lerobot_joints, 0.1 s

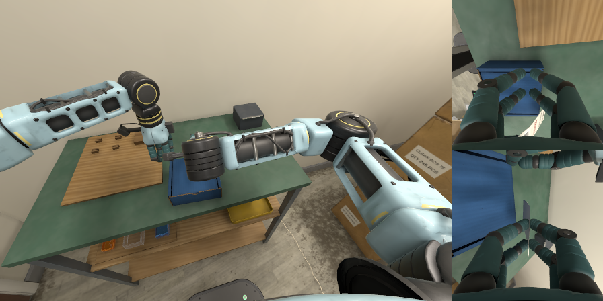R joints 82 27 -85 124 36 -101 93, 489 -41 158, 75 -5 -66, 66 -4 75, 0, tips 19 -3 130, 19 9 130, -19 7 130, -19 -5 129. L joints 100 23 -97 81 99 -89 -127, 521 77 125, 0 0 -100, 100 -8 0, 5, tips 19 11 131, 19 -11 131, -19 -11 131, -19 10 131. Torso joints 673. Base. Head -15 47. Camera 132 -21 523, 66 -18 -73, -26 -97 0
{"right_j1.pos": 82.3, "right_j2.pos": 27.0, "right_j3.pos": -84.8, "right_j4.pos": 123.8, "right_j5.pos": 36.0, "right_j6.pos": -100.8, "right_j7.pos": 92.7, "right_grip.pos": 0, "right_thumb_x.pos": 18.5, "right_thumb_y.pos": -2.7, "right_thumb_z.pos": 130.0, "right_index_x.pos": 18.6, "right_index_y.pos": 8.7, "right_index_z.pos": 130.1, "right_middle_x.pos": -18.6, "right_middle_y.pos": 6.9, "right_middle_z.pos": 130.4, "right_ring_x.pos": -18.6, "right_ring_y.pos": -4.6, "right_ring_z.pos": 129.3, "left_j1.pos": 99.6, "left_j2.pos": 22.8, "left_j3.pos": -96.9, "left_j4.pos": 80.7, "left_j5.pos": 99.1, "left_j6.pos": -88.5, "left_j7.pos": -127.3, "left_grip.pos": 5, "left_thumb_x.pos": 18.5, "left_thumb_y.pos": 10.6, "left_thumb_z.pos": 131.1, "left_index_x.pos": 18.6, "left_index_y.pos": -10.7, "left_index_z.pos": 131.0, "left_middle_x.pos": -18.6, "left_middle_y.pos": -10.8, "left_middle_z.pos": 130.7, "left_ring_x.pos": -18.6, "left_ring_y.pos": 10.4, "left_ring_z.pos": 130.8, "t1.pos": 672.8, "forward.pos": 0.0, "left.pos": 0.0, "turn_left.pos": 0.0, "pan.pos": -14.8, "tilt.pos": 46.7}

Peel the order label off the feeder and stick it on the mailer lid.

{"right_j1.pos": 83.3, "right_j2.pos": 16.1, "right_j3.pos": -85.6, "right_j4.pos": 122.0, "right_j5.pos": 38.6, "right_j6.pos": -108.6, "right_j7.pos": 99.4, "right_grip.pos": 0, "right_thumb_x.pos": 18.5, "right_thumb_y.pos": 4.7, "right_thumb_z.pos": 126.3, "right_index_x.pos": 18.6, "right_index_y.pos": -5.7, "right_index_z.pos": 123.1, "right_middle_x.pos": -18.6, "right_middle_y.pos": -8.2, "right_middle_z.pos": 122.1, "right_ring_x.pos": -18.6, "right_ring_y.pos": 6.5, "right_ring_z.pos": 123.1, "left_j1.pos": 99.7, "left_j2.pos": 22.8, "left_j3.pos": -96.8, "left_j4.pos": 80.7, "left_j5.pos": 99.2, "left_j6.pos": -88.6, "left_j7.pos": -127.4, "left_grip.pos": 5, "left_thumb_x.pos": 18.5, "left_thumb_y.pos": 11.2, "left_thumb_z.pos": 131.1, "left_index_x.pos": 18.6, "left_index_y.pos": -11.1, "left_index_z.pos": 131.1, "left_middle_x.pos": -18.6, "left_middle_y.pos": -11.1, "left_middle_z.pos": 130.8, "left_ring_x.pos": -18.6, "left_ring_y.pos": 10.8, "left_ring_z.pos": 130.9, "t1.pos": 671.4, "forward.pos": 0.0, "left.pos": 0.0, "turn_left.pos": 0.0, "pan.pos": -14.8, "tilt.pos": 46.7}
